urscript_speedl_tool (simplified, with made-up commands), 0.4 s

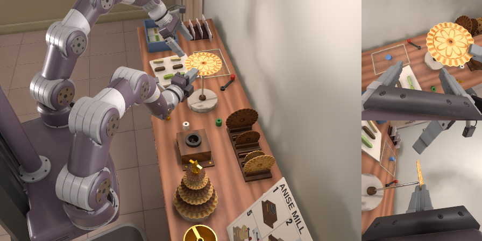R 27 825 1014, 54 0 84, 0 -100 0, 4. L -7 809 1168, 57 81 -12, -32 8 -94, 94. Base. Camera 1035, -2 73 68, 100 3 0

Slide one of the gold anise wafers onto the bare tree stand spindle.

right: speedl(in_tool([0.001, -0.019, 0.000, 0.00, 0.00, 0.01]), a=5)
right: rq_move(234)
left: speedl(in_tool([0.000, 0.000, 0.000, 0.00, 0.00, 0.00]), a=5)
left: rq_move(0)
set_base([0.000, 0.000, 0.000])
